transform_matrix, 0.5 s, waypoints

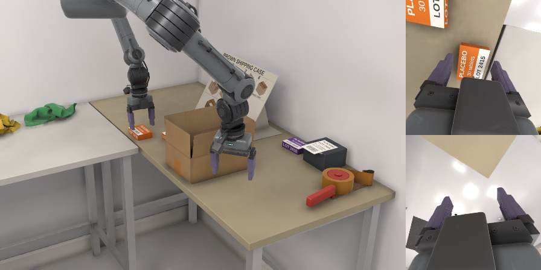R 395 -306 223, 4 13 -99, 95 -32 0, 94. L 59 419 58, 5 -9 -99, -85 -52 0, 80. Base. Camera 305 -1720 972, 0 91 -41, 100 0 1
right matrix: 0.321 0.946 0.042 0.395 0.937 -0.323 0.132 -0.306 0.139 -0.003 -0.990 0.223; gripper: 0.094
left matrix: 0.519 -0.853 0.053 0.059 -0.849 -0.521 -0.086 0.419 0.101 -0.001 -0.995 0.058; gripper: 0.080
base: 0.000 0.000 0.000

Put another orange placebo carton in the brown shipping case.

right matrix: 0.321 0.946 0.042 0.396 0.937 -0.324 0.133 -0.306 0.139 -0.003 -0.990 0.223
left matrix: 0.512 -0.857 0.056 0.059 -0.853 -0.515 -0.084 0.419 0.101 -0.005 -0.995 0.020
